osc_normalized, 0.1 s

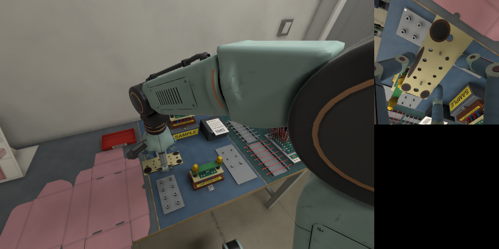R 385 158 171, 1 0 -100, 100 1 1, 63, tips 0 -43 145, 31 20 144, -31 21 144. Base. Camera 61 181 611, 70 -26 -66, -34 -94 0

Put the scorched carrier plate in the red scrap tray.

[0.048, 0.051, 0.085, 0.000, 0.000, 0.000, 0.33, 0.000, 0.000, 0.000, 0.000, 0.000, 0.000, 0.000, 0.000, 0.000, 0.000, 0.000, 0.000]
